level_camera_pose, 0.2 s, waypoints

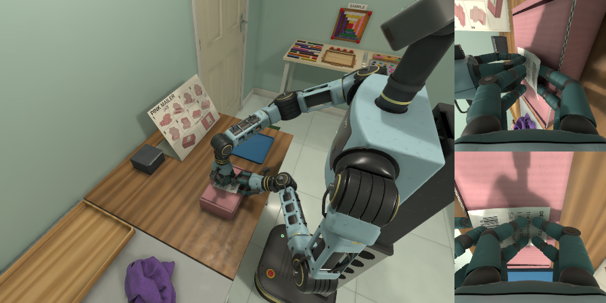R -18 794 581, 0 100 0, -90 0 43, 6, tips 18 -12 129, 19 10 129, -19 10 129, -19 -11 129. L 48 781 551, -77 52 37, 47 85 -22, 15, tips 18 17 131, 19 -14 130, -19 -14 131, -19 17 131. Base. Camera 1636, 0 72 69, 100 0 0
R496698395500600500410500543006t500500500i500500500m500500500r500500500 L512695388423552537547585478015t500500500i500500500m500500500r500500500 B500500500

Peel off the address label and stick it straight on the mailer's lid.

R496700396500600500410500543015t500496502i500504502m500505502r500497502 L515695386423553537548585478000t500488496i500516494m500517493r500482493
